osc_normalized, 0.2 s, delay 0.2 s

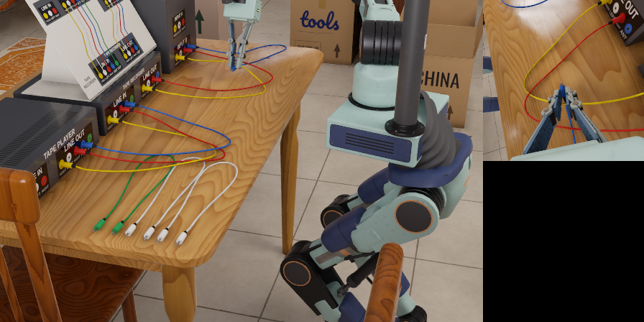R 511 -129 817, -6 41 -91, 99 13 -1, 11. Base. Camera -494 1634 1571, 43 -77 -47, -88 -48 -1

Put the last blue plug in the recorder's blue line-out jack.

[0.103, 0.169, 0.022, 0.005, -0.008, -0.431, 1.00, 0.000, 0.000, 0.000]
